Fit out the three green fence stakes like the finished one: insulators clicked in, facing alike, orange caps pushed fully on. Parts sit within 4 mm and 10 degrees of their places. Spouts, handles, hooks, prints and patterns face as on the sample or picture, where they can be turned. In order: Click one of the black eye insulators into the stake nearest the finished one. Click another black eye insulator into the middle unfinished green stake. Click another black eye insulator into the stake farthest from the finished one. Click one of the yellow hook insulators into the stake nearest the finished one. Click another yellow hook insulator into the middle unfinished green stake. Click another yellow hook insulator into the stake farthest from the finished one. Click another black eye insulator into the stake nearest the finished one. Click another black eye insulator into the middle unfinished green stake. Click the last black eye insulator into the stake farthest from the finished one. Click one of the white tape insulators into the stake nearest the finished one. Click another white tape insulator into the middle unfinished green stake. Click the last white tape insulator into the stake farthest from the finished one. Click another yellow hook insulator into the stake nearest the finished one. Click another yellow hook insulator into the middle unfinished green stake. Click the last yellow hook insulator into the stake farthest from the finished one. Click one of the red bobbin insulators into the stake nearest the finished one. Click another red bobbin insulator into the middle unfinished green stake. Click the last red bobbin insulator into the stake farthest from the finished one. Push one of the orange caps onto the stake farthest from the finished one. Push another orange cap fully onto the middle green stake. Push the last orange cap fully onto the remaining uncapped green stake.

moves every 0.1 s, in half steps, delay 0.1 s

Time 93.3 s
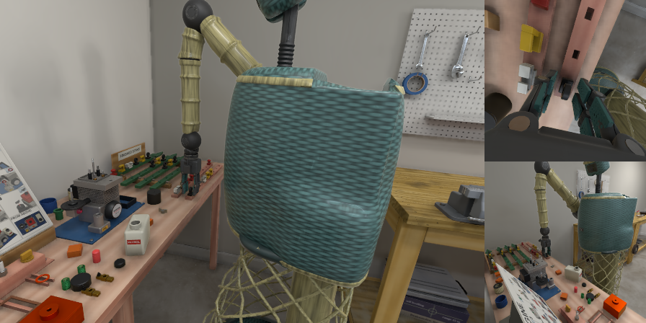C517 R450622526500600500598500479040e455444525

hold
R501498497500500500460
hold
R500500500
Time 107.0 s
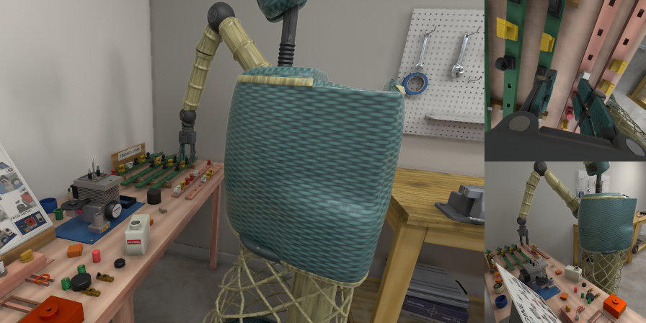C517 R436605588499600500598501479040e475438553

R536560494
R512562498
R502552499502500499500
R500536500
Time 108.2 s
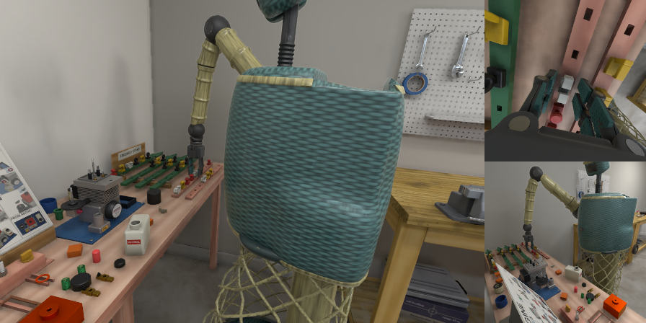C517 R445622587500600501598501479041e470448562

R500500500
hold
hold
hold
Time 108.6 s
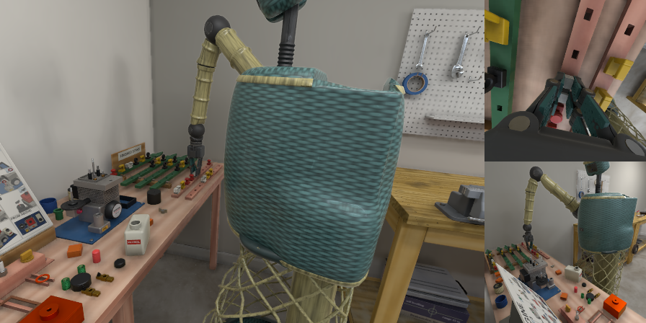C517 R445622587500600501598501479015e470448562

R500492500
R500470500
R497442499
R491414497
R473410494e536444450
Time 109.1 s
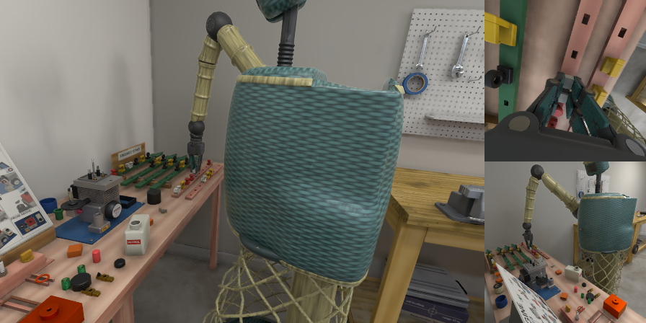C517 R445616587499600501598501479015e473443559

R439430493e509468453
R410458495e477494457
R392482494e455514467
R389496491e449528475
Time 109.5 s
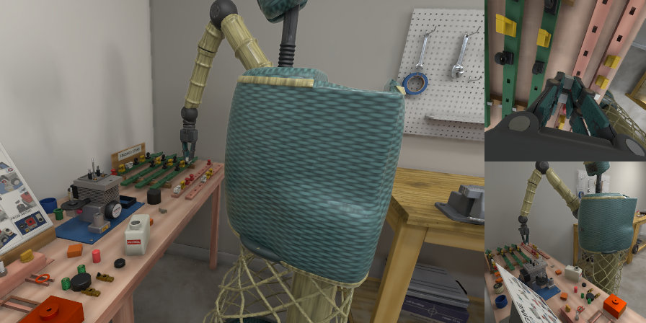C517 R433600586500600501598500479015e475436548

R392498492e449532479
R392500492e449534481
R392500494e451538481
R392502492e451542481
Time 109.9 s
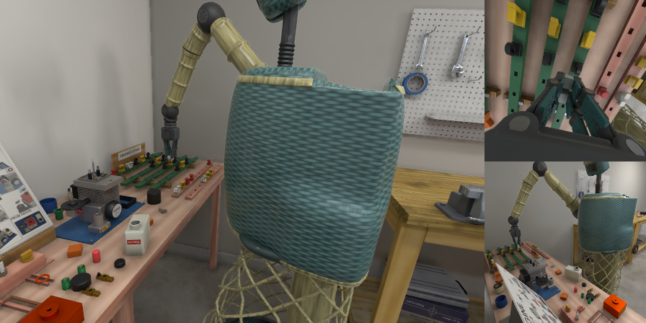C517 R409600584500600500598500479015e464442543

R394504492e451546485
R403514493
R422534495
R448548496
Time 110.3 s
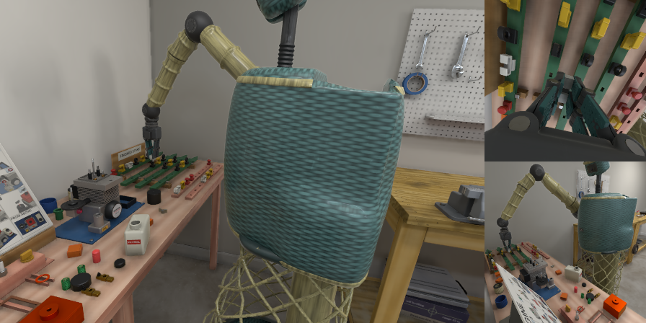C517 R389601583500600500598500479015e453452539

R477548499
R496538501
R503522501
R502510499
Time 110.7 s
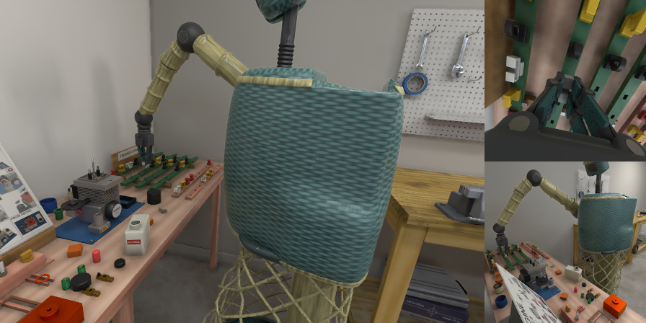C517 R379611583500600500598500479015e446461540

hold
hold
hold
R502502499
R501506497
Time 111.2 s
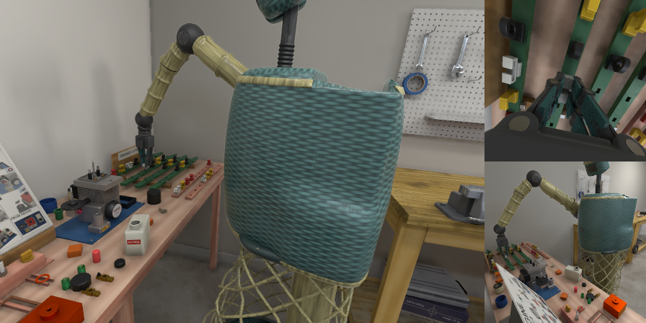C517 R380612582500600500598501479015e446462540

R499510498
R499512498500500500509
R500514500
R500516500
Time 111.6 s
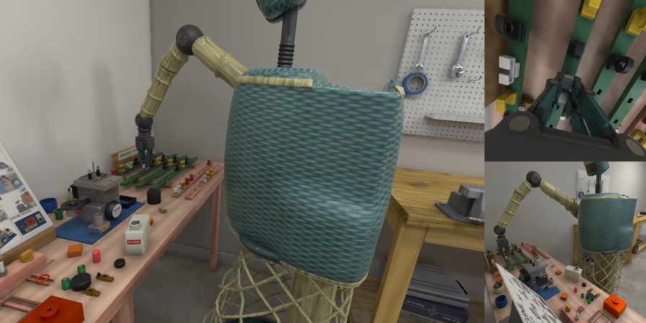C517 R380614582500600500598500479015e445463540

R500510500
hold
hold
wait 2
R500516500
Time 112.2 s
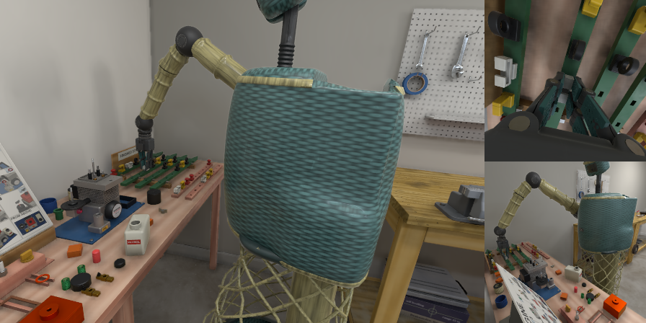C517 R380616582500600500598501479015e444465541

R500528500
R500540500
R500550500
R502552499
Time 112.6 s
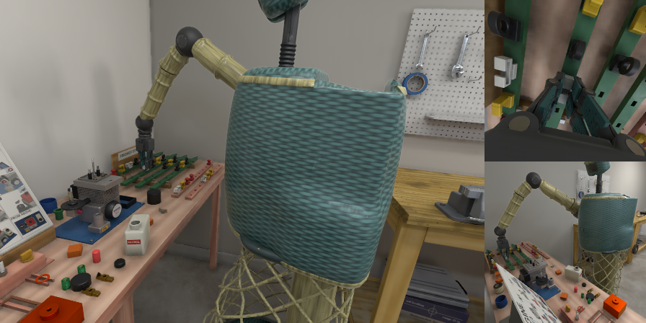C517 R380616582499600501598501479015e444465541

R502546499
R502526499
R502504499
R501500497
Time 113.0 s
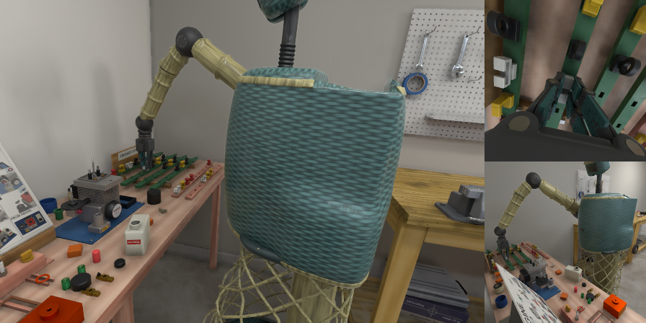C517 R380617582499600500598501479015e444465541

hold
hold
R502498499
hold
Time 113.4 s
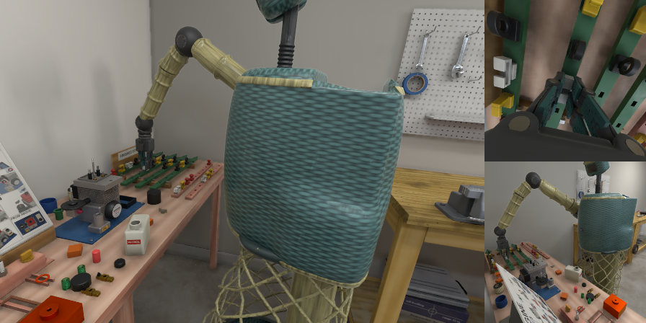C517 R380617582500600500598501479015e444465541

hold
hold
R501498497500500500525
hold
hold
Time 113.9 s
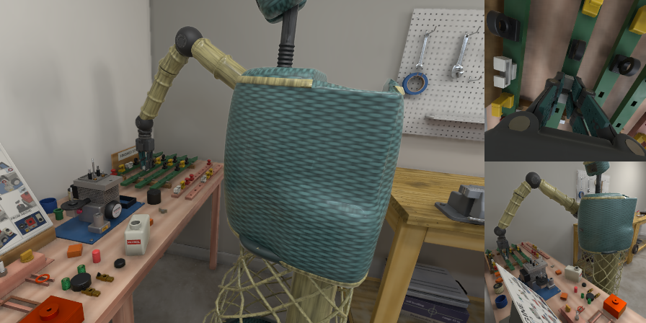C517 R380616582499600500598501479020e444465541

R500500500
hold
hold
R500490500
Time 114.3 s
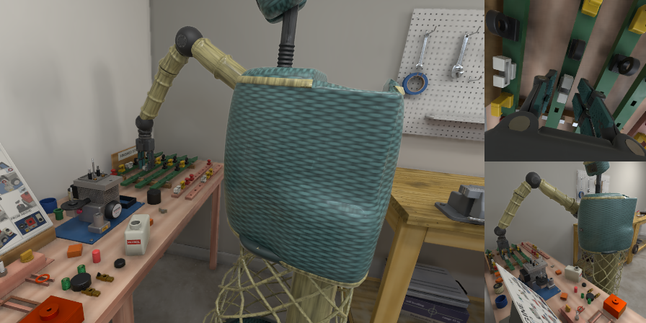C517 R380617582500600500598501479040e444465541

R500468500
R511450496
R542444492
R572452488
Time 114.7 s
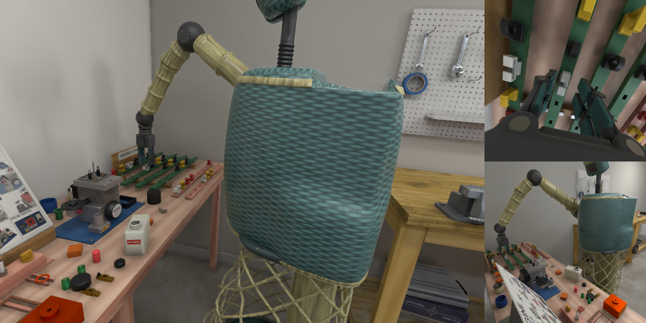C517 R382609582499600500598501479040e447460540

R594472485
R604490482499500498500
R607500481
R607502481
